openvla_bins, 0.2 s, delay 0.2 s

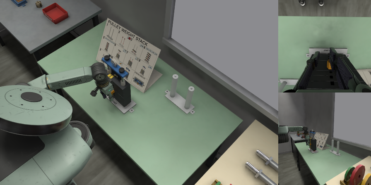R -170 23 1555, 9 50 86, -69 -59 42, 30. Base. Camera 1418, -1 -57 -82

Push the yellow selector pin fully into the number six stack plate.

115 119 110 128 128 128 120 128 128 128
